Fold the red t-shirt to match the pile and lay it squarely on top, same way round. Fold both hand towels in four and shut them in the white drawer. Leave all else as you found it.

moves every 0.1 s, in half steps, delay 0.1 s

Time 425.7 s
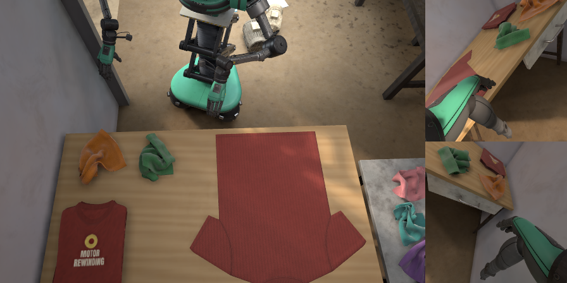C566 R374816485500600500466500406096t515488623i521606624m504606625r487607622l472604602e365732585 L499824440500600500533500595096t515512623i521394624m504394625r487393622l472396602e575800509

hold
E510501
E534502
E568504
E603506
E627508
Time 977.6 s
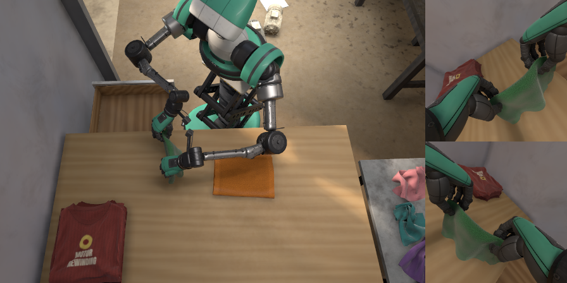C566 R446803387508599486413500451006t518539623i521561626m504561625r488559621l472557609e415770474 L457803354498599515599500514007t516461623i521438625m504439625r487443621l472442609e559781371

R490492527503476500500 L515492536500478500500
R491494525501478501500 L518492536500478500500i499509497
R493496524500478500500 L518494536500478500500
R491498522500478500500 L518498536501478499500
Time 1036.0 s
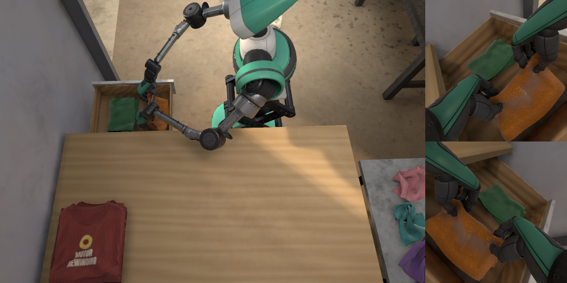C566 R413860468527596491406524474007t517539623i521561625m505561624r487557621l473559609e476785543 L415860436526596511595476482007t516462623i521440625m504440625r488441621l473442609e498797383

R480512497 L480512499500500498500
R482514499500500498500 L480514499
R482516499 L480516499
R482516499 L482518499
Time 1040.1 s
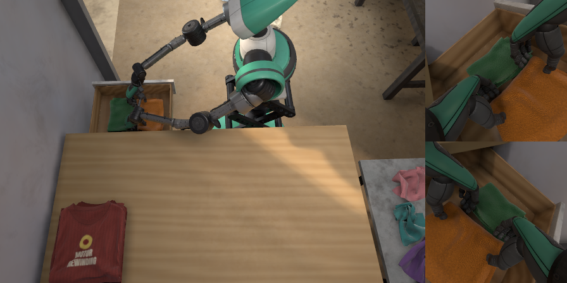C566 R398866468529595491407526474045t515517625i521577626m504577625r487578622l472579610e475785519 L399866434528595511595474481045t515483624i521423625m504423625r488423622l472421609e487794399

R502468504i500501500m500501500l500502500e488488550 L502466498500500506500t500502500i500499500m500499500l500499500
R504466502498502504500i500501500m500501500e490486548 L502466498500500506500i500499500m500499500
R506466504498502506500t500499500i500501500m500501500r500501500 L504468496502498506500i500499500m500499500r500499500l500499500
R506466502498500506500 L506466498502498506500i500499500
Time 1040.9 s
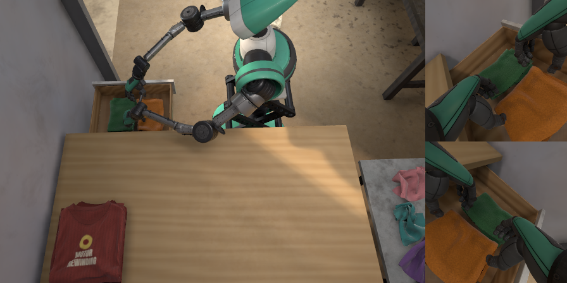C566 R399853470521597489405518475049t515515625i521579626m504579625r487579622l472581610e473781537 L401853434520597513597483483049t515486624i521421625m504421625r488421622l472419610e492793388

R508468502498502508500t500499500i500501500m500501500 L508466498502500506500t500501500i500499500m500499500l500499500
R510468502498500508500t500499500 L510466498500500508500
R510466504498500506500 L510468498502500508500
R508472504500500504500 L508474500502498506500
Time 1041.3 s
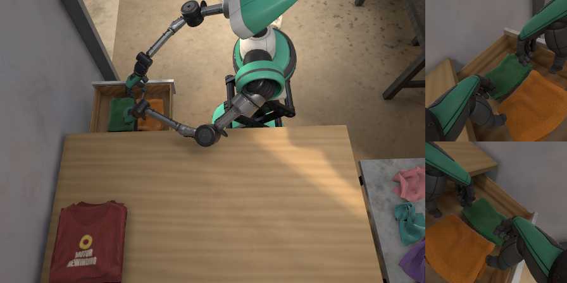C566 R400847470516598488404512475051t515514625i521580626m504580625r487580622l472582610e473779544 L402847433514598513598488483051t515486624i521420625m504420625r488420622l472418610e494793383

R506480502500500504500 L506480500
hold
hold
hold
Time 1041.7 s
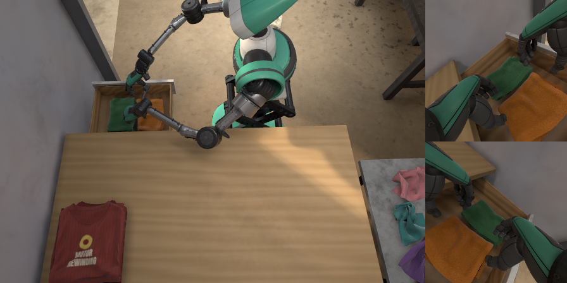C566 R401844470514598488404510475051t515514625i521580626m504580625r487580622l472582610e473778545 L403844433513598514598489484051t515486624i521420625m504420625r488420622l472418610e495792382

R508492510496502500500 L502492500500500502500i500499500r500499500l500499500
R515484523492504500500 L506482500t500501500m500499500r500498500
R524478541488506500500e517492565 L510472496498500504500i500499500
R532476551484506499500 L514464495498500506500t500502500i500498500m500498500r500498500l500498500
R536478559480506499500 L516460489498498506500
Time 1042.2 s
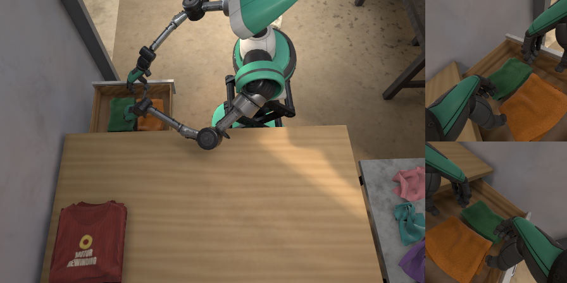C566 R404841475513597481403509477051t515514625i521580626m504580625r487580622l472582610e477777557 L404841433511599513598491484053t515487624i521419625m504419625r488418622l472417610e497791379

R538482560480506499500 L519460487498498506500t500502500i500498500m500498500r500498500
R540490560480506499500 L519462485498498506500
R540496560480506499500 L521464481t500502500i500498500m500498500r500498500l501498500
R538502562480506499500 L521466475500500504500
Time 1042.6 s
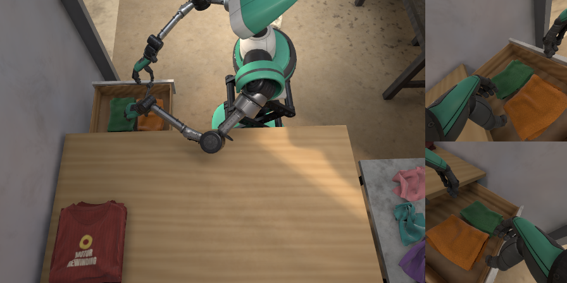C566 R411838487512594468402506481051t515514625i521580626m504580625r487580622l472582610e486778573 L407833430506599512599496485057t515489624i521417625m504417625r488416622l472415610e500789374

R536508561480506499500 L523470467498500504500t500502500i500498500m500498500r500498500l500498500
R536514561482506499500e554492556 L524474457498500504500t500502500i500498500m500498500
R536518559482506499500 L526474451498498504500t500503500i500498500m500498500r500498500l500499500
R534520555482506499500 L526474445500498504500i500498500m500498500r500498500l500498500
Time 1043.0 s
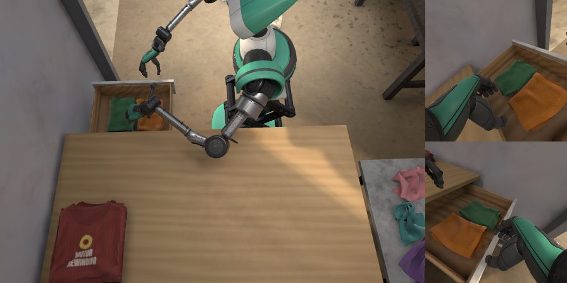C566 R418839499510589455401503485051t515514625i521580626m504580625r487580622l472582610e497777585 L411827423503599511599498485061t515491624i521415625m504415625r488414622l472412609e506786366

R534528549482506499500 L526476443500500504500t500503500i500498500m500498500r500498500
R528530539484506499500 L524478439500500504500i500498500m500498500r500498500l500498499
R525532527484506499500 L525480437498500504500t500502500i500498500m500497500r500498500l500497499
R520538513486504499500 L524484437498498504500m500498500
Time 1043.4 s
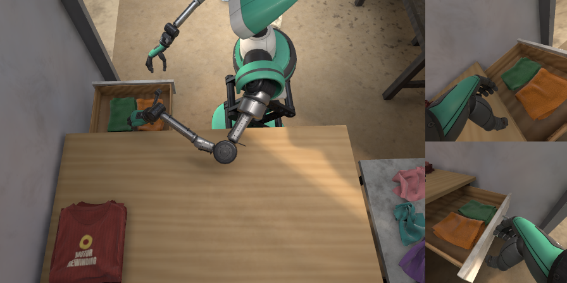C566 R425844507507583445401501489051t515514625i521580626m504580625r487580622l472582610e506777590 L416822411500599511599502486067t515494624i521412625m504412625r488412622l473412609e515782359

R518546505490504500500 L525484437t500502500i500498500m500498500r500498500l499496499
R514556499492502500500 L524486437500500502500e543460468
R512560494494502500500 L521486437500500502500t500502500i500498500m500499500
R508566492494502500500 L519490437500500502500m500499500r500499500l500499500
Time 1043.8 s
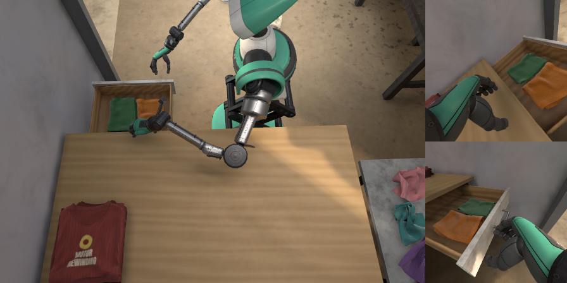C566 R428854508506579439400501491051t515514625i521580626m504580625r487580622l472582610e507781590 L421819399497599510599504487071t515496624i521410625m504410625r488410622l472408608e524774352

R506566490494502500500 L518492443500500502500
R504556490494502500500 L514496453
R502540492 L509498466
R500522496 L505500482
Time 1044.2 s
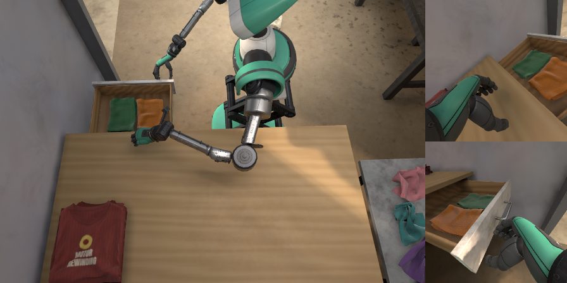C566 R430866506506576436400501492051t515514625i521580626m504580625r487580622l472582610e506787586 L424818388496599510599505487072t515497624i521409625m504409625r488409622l472408608e530769349

hold
L500498500498500502500
hold
hold
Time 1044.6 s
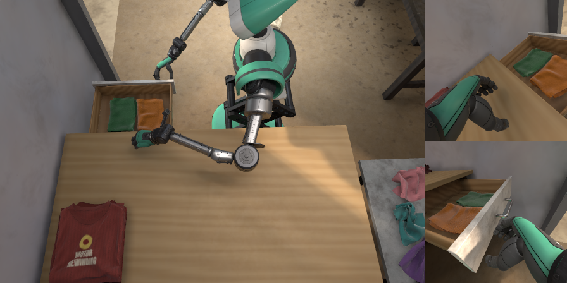C566 R430868506506576436400501492051t515514625i521580626m504580625r487580622l472582610e506787585 L424818386495599509599506487072t515497624i521409625m504409625r488409622l472408608e530769349

hold
hold
R500498492
R501498486
R501500480
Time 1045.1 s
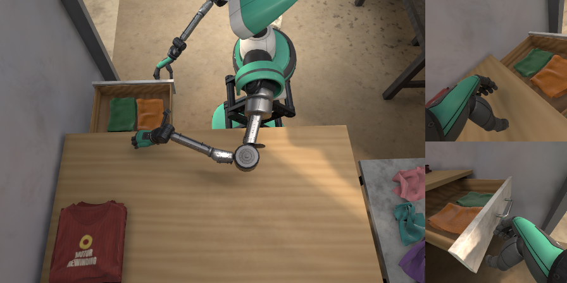C566 R430868504506576436400501492051t515514625i521580626m504580625r487580622l472582610e506789585 L425818386495600509599506487072t515497624i521409625m504409625r488409622l472408608e530769349

R501500480
R501500480
R501498482
R501498482
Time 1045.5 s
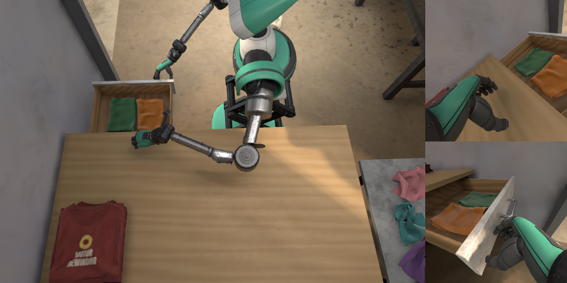C566 R430868501506577436400501492051t515514625i520579625m504580625r487580622l472582610e507792583 L424818387495600509599506487072t515497624i521409625m504409625r488409622l472408608e530769349

R503498476
R503498466i501502500
R504498460i502503500
R504498454
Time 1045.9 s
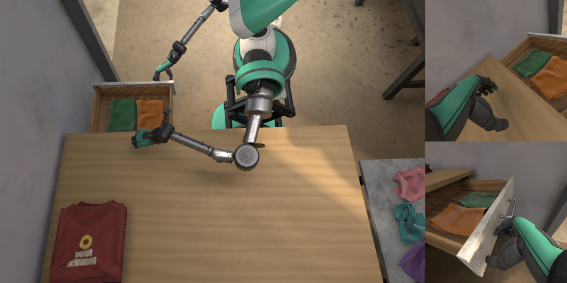C566 R430868497505577436400501493050t515514625i520578625m504580625r487580622l472582610e508795582 L424818387495600509599506487072t515497624i521409625m504409625r488409622l472408608e530769349

R506498450498498502500
R504498446i503504501
R504498444
R504496442
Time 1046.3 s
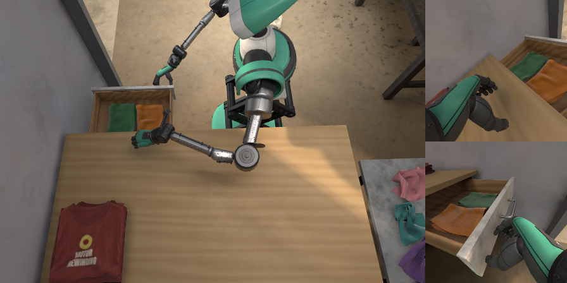C566 R430868489505577436400500493051t515514625i520579625m504580625r487580622l472582610e508801577 L425818387495600509599506487072t515497624i521409625m504409625r488409622l472408608e530769349

R504496442
R504496440i503504500
R504496442
R504496442i503504500
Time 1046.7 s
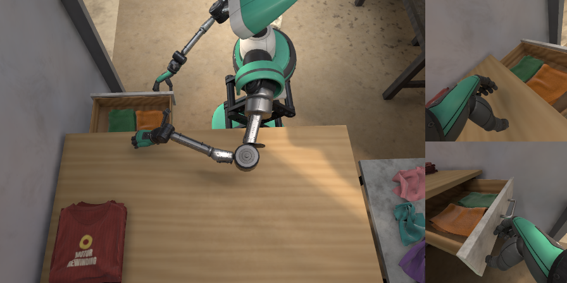C566 R431868479505577436400501493051t515514625i521579625m504580625r487580622l472582610e508806571 L425818387495600509599506487072t515497624i521409625m504409625r488409622l472408608e530769349

R502496442i503504501
R502494440e489516464
R502494442e489514464
R504494442i503505500e489514464
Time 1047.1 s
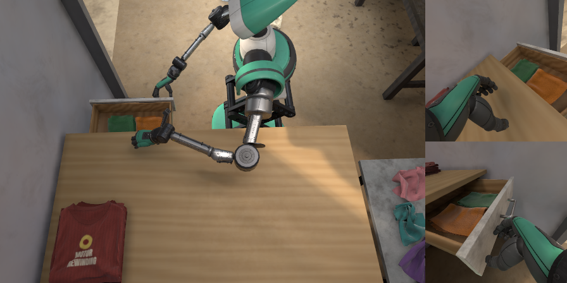C566 R431868470505577436400501493051t515514625i521579626m504580625r487580622l472582610e507810564 L424818387495600509599506487072t515497624i521409625m504409625r488409622l472408608e530769349

R504496442
R504496442
R502494442
R502494442
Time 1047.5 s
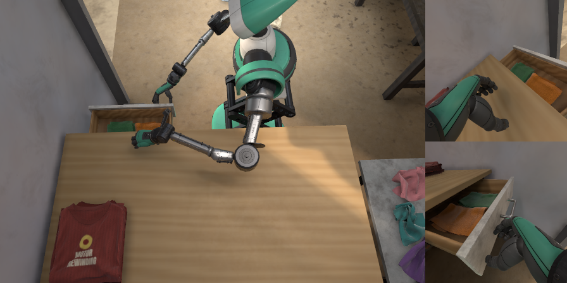C566 R432868460505577436400501493051t515514625i521580625m504580625r487580622l472582610e506813557 L425818387495600509599506487072t515497624i521409625m504409625r488409622l472408608e530769349

R502494442
R504494442
R504494442
R504494442
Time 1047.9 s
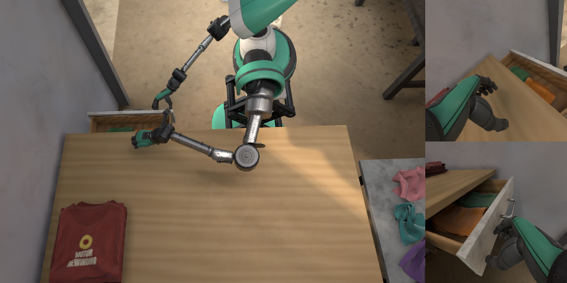C566 R432868451505577436400501493051t515514625i521580625m504580625r487580622l472582610e505816549 L424818387495600509599506487072t515497624i521409625m504409625r488409622l472408608e530769349

R504494442
R504494442i502504501
R502494442
R502494442i502504500
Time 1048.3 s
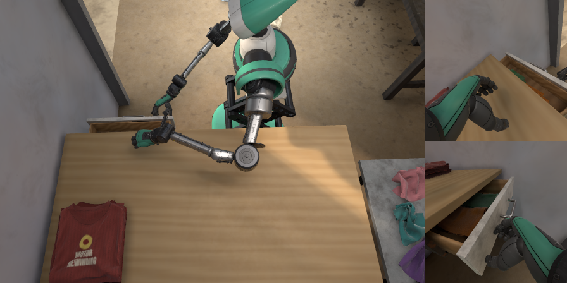C566 R432868441505577436400501493052t515514625i521580626m504580625r487580622l472582610e504817541 L425818387495600509599506487072t515497624i521409625m504409625r488409622l472408608e530769349

R502494444i502504500e490500458
R504494446i502504500e490498460
R502494448e492498462
R504494452e493498462
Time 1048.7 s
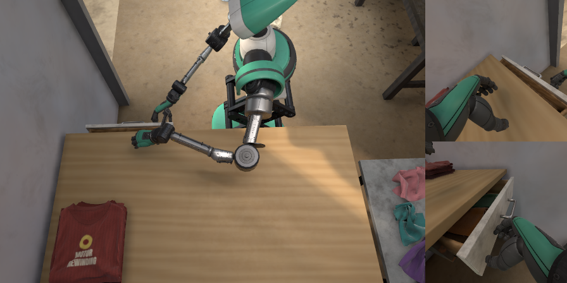C566 R433868432505577436400501493051t515514625i521580625m504580625r487580622l472582610e503817533 L424818387495600509599506487072t515497624i521409625m504409625r488409622l472408608e530769349

R504494456e495498466
R504494460e495496470
R503494464
R503494468
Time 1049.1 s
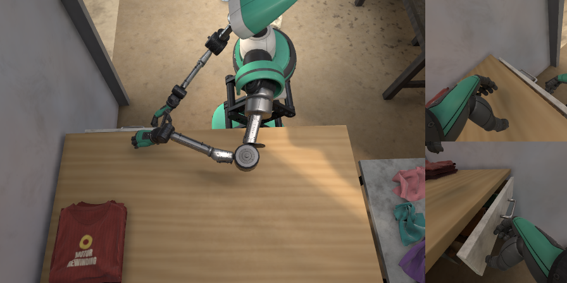C566 R433868426505577436400501493052t515514625i521581626m504580625r487580622l472582610e502817528 L425818387495600509599506487072t515497624i521409625m504409625r488409622l472408608e530769349

R501494472
Ri503503500
hold
hold
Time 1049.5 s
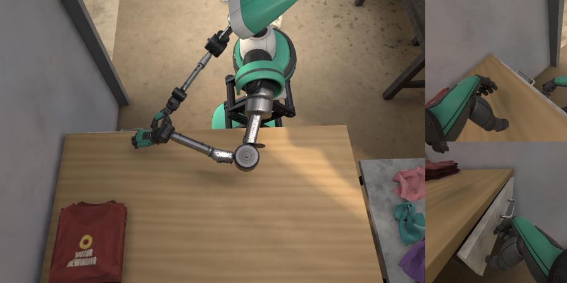C566 R433868424505577436400501493052t515514625i521580625m504580625r487580622l472582610e502817525 L424818387495600509599506487072t515497624i521409625m504409625r488409622l472408608e530769349

R502494490
R502494488
R503494484
R503494482
R503494480i502502500
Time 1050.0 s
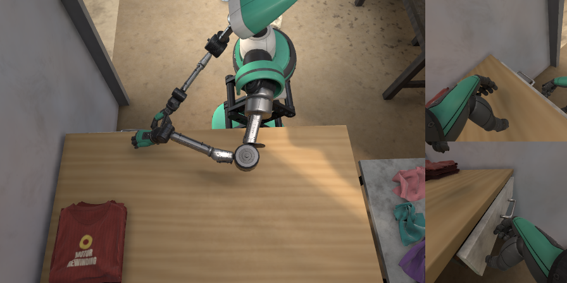C566 R433868423505577436400501493052t515514625i521581625m504580625r487580622l472582610e502817524 L425818387495600509599506487072t515497624i521409625m504409625r488409622l472408608e530769349

R501494480
R501494480
R503494480
R503494480
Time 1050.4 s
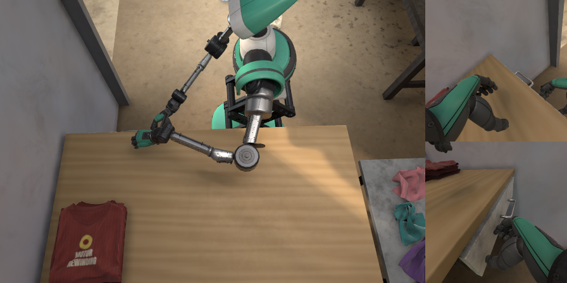C566 R433868420505577436400501493052t515514625i521580625m504580625r487580622l472582610e502817522 L424818387495600509599506487072t515497624i521409625m504409625r488409622l472408608e530769349

R503494480
R503494480i503502501
R503494482
R503494482e488490494
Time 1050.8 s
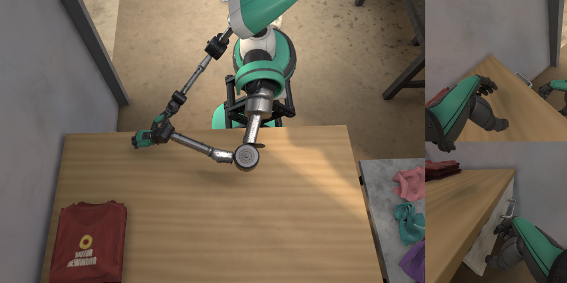C566 R433868418505577436400501493052t515514625i521580626m504580625r487580622l472582610e502816520 L424818387495600509599506487072t515497624i521409625m504409625r488409622l472408608e530769349

R503494482e484488495
R503494480e484488493
R503496482i502502500e486490493
R503496482e486490493
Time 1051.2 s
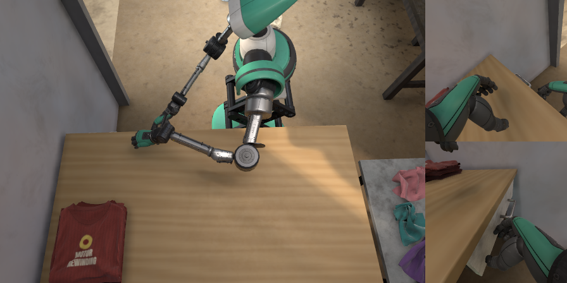C566 R433868417505577436400501493051t515514625i521580626m504580625r487580622l472582610e500815519 L424818387495600509599506487072t515497624i521409625m504409625r488409622l472408608e530769349

R505496482e488490494
R505496480e488490492
R505496478e486488491
R507496476e486488489
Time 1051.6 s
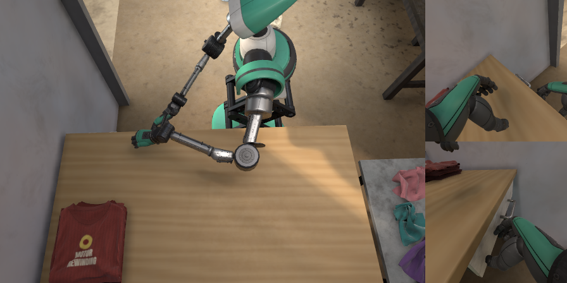C566 R433868416504577436400501494051t515514625i520579625m504580625r487580622l472582610e498813519 L425818387495600509599506487072t515497624i521409625m504409625r488409622l472408608e530769349

R507498474i504504501e486488489
R500500498500500500500e500500500
Ri505505501e504504500
Ri505505501
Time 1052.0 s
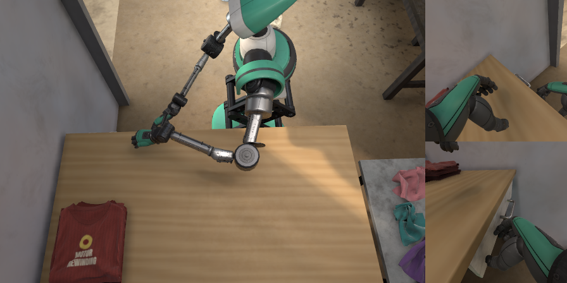C566 R433868417503577436400501496051t515514625i522580626m504580625r487580622l472582610e498813520 L425818387495600509599506487072t515497624i521409625m504409625r488409622l472408608e530769349

hold
hold
Ri502504500
R502498492t500498500i502506500m500502500r501502500l500502500 Lt500502500i500499500m500498500r500498500l500498499
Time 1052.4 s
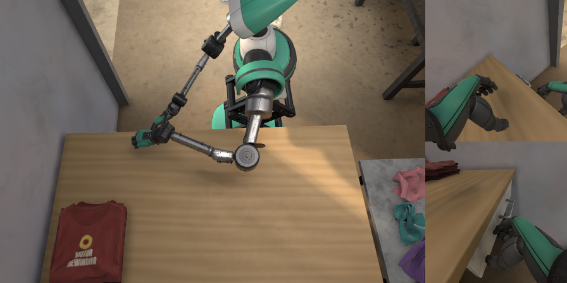C566 R433868417503577436400501496051t515514625i522579626m504580625r487580622l472582610e498813520 L425818387495600509599506487073t515497624i521409625m504409625r488409622l472408608e530769349

R502496504502496500500i501507500r501503500l500503500 L502498500
R501494520504496500500r500502500l500502500 Lt500502500i500498500m500498500r500498500l500497499
R500490542506498502500t500496500i501509500m500504500r500504500l500503500 L504494504t500502500i500497500m500498500r500498500l499495498
R504488562508498502500i498501500m500503500r500503500 L508492508t500502500m500498500r500498500
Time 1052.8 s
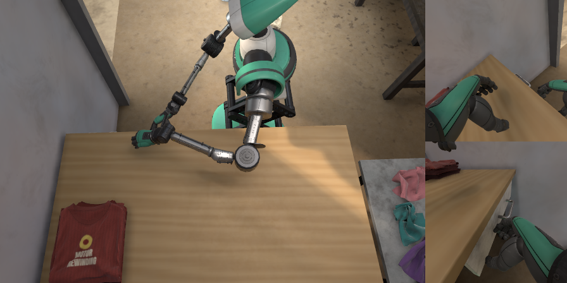C566 R433867420504578438400500494059t515511625i524588626m504583625r488583622l472586610e498814524 L425818387495599509599506487077t514499625i521407625m504407625r487407622l473407608e531768349

R505484572508500502500t500494500i498501500m500506500r500506500l500504499 L510490510t501503500i500497500m500497500r500497500l500496498
R505480572508500500500t500496500i498499500m500503500r500503500 L510490510
R505476568512500500500t500494500i499503500m500505500r500505500l501503499e493490566 L510492510t500503500i500497500m500497500r500497500l499495498
R505470566514498503500t500497500i499502500m500503500r500503500l501501500 L510492508l499495498
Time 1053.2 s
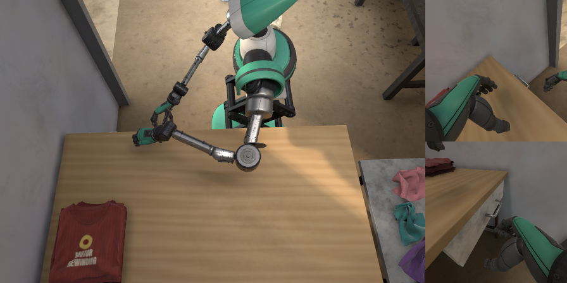C566 R434864435502582443400499495068t515505625i521589626m504588625r488589622l472590609e498814537 L427816389495600509599506487084t515503624i522404625m504404625r487403622l473405607e532767349

R507466564514498503500t500495500i500505500m500505500r500505500l500503499 L510492508t500502500i499498500m500498500r500498500
R510464562514498503500i500503500l499504499 L508490508t500502500i499498500m500498500r500498500l500498499
R510460560514500501500t500495500i500504500m500505500r500505500l499506498 L510490510t500502500m500498500r500498500l500498499
R510460560514500501500 L510492510t500502500i500498500m500497500r500498500
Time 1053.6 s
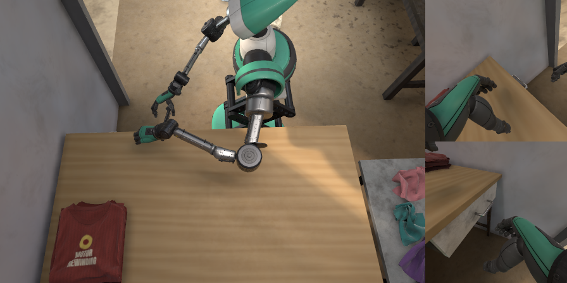C566 R435856449501588452400498494081t515499625i521594626m504595625r488595622l472596607e498811549 L429814391495599509599506487090t515506624i521400625m504401625r487400622l472400605e532766348

R510460560514500503500t500496500i500504500m500504500r500504500l500503498e496474552 L510492510m500498500r500498500
R508460560514498503500t500497500m500503500r500503500l500503499 L510492510t500502500i500498500m500498500r500497500l500498499
R508460560514498503500t500496500i500504500m500504500r500504500l500504498 L512492512
R506460560512498500500l500504498 L512492510t500502500i500499500m500498500r500498500l500498499
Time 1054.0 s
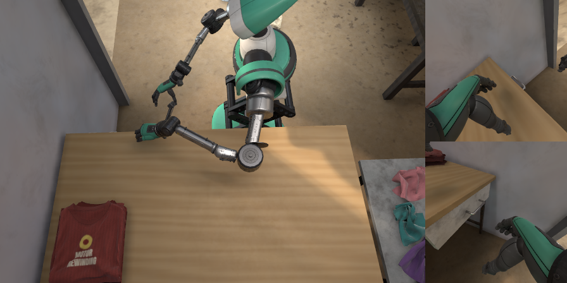C566 R437848462500592461400497493090t515494625i521599626m504599625r487600622l472599605e497806559 L431813393495599509599506487095t515508624i521398625m504399625r487397622l472398604e533765348

R506458558512500500500t500497500i500503500m500504500r500503500l500503498 L512492510i500499500m500498500
R506458558514500501500t500497500i500503500r500503500l500503499 L512492512t500502500i500498500m500497500r500498500l500499499
R506458558514500503500t501497499i500503499m500503500r500503500l500503499 L512492512
R504458560514500503500i500502499m501503500r500503500l500502499 L512492512t500502499i500498499m500498500r500498500l500498499
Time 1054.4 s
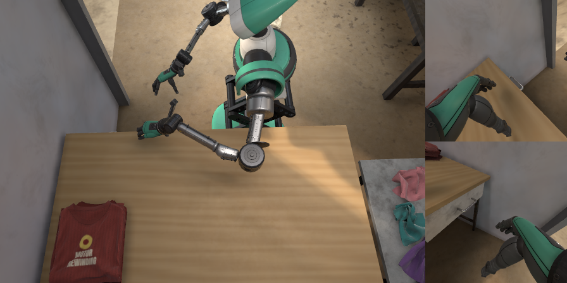C566 R437840472499595468400496493096t515491624i521602626m503602625r487603622l472603603e498801568 L433811395495599509599506487096t515511623i521397625m504396625r487395622l473400604e534764348

R504458560514500503500t500497499i500503499m501503500r500503500l500501499e500464542 L512492512r500498500
R504458556514498501500t500499500m500501500r500501500 L511492514r500499500
R502462546512498500500t500498500i500505499m500502500r500502500l499503498 L512492512t501501500i500499500m500499500r500499500
R501470534510500500500l499504498 L508494508l500499499
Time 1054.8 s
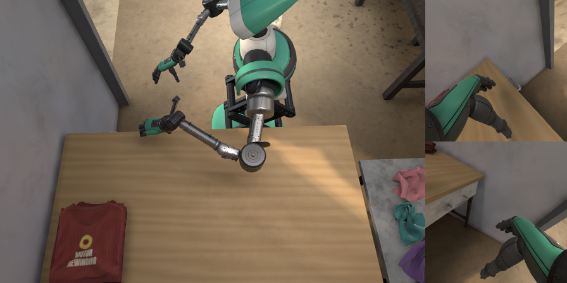C566 R438832484498597476400496492096t515489623i521604625m504605626r487606622l473601604e498794575 L435810398495599509599506487096t515512623i521394624m504395625r487394622l472396603e535763347

R501484520 L506496504
R500494508502500500500
hold
R500500500
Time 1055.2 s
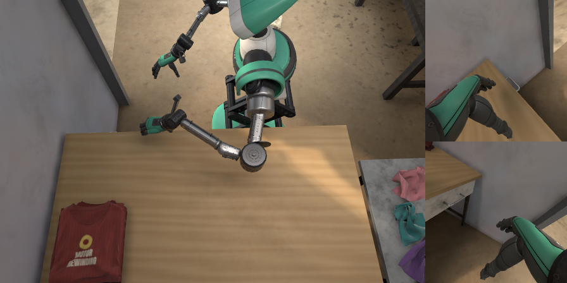C566 R438830486497598479400496492096t515488623i521606624m504606626r487607622l472605602e499793577 L435809398495599509599506487096t516512623i521394624m504394625r487393622l473399604e535762347

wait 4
L500500502
hold
hold
hold
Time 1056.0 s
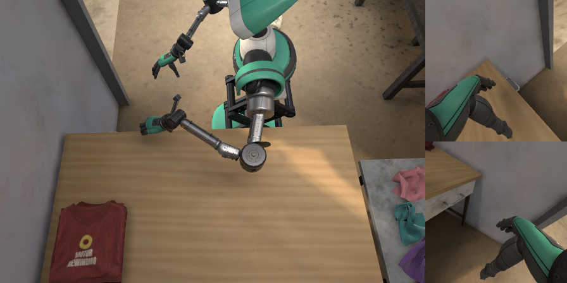C566 R438830486497598479400496492096t515488623i521606624m504606626r487607622l472605602e499793577 L435809398495599509599506487096t516512623i521394624m504394625r487393622l473399604e535763347

hold
hold
hold
hold
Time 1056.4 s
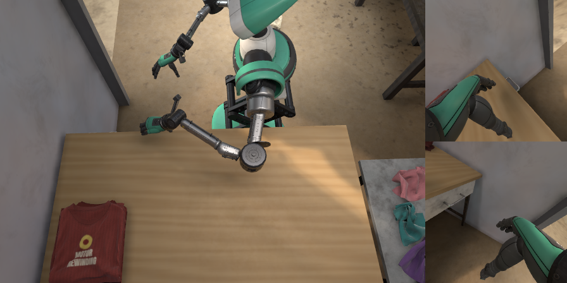C566 R438830486497598479400496492096t515488623i521606624m504606626r487607622l472605602e499793577 L435809398495599509599506487096t516512623i521394624m504394625r487393622l473399604e535763347

hold
hold
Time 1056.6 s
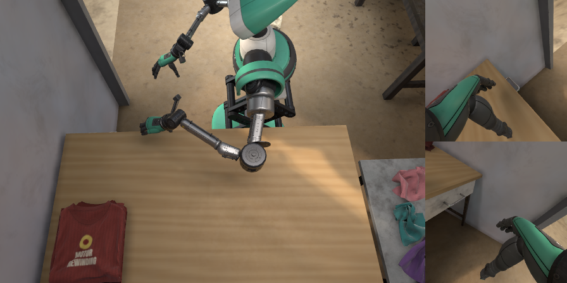C566 R438830486497598479400496492096t515488623i521606624m504606626r487607622l472605602e499793577 L435809398495599509599506487096t516512623i521394624m504394625r487393622l473399604e535763347

hold
hold
hold
hold
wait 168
done
